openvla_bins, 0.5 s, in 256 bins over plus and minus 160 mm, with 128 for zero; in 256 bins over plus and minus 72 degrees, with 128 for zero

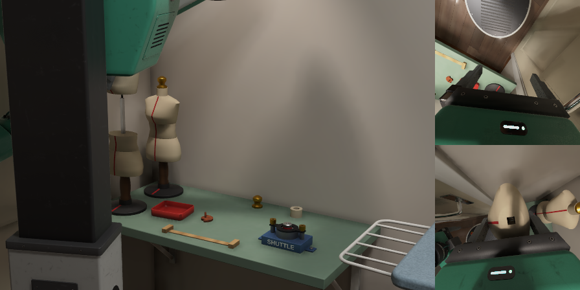R -269 -174 1808, -39 78 49, 55 -23 80, 85. L -342 51 1633, -1 97 25, -99 -5 16, 110. Base. Camera 659, 1 -97 -25

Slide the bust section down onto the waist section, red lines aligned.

128 155 135 128 128 128 176 128 128 128 128 128 128 255 128 128 128
